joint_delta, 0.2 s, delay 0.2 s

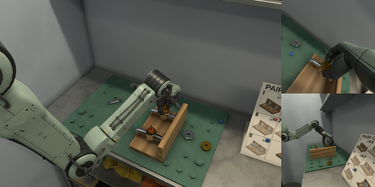R joints 11 10 106 13 -82 -20, 620 -42 113, 0 0 -100, 98 19 0, 41, tips 19 26 149, 31 86 150, 8 86 150, -13 49 80. Torso joints 755. Base. Camera 7 -443 841, 56 49 -66, 64 -77 -3

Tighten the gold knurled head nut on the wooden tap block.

R523516478564476401494t501501500i500493500m500498499r500500500 B500500500
